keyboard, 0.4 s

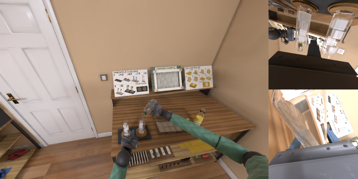R 152 624 710, -73 5 69, 11 -97 19, 75. L -12 676 451, 27 14 95, -96 0 27, 0. Base. Camera 802, 0 51 86, 100 0 0

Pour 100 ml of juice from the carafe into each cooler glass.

R> a23 f14 w5 k14 j8 x19
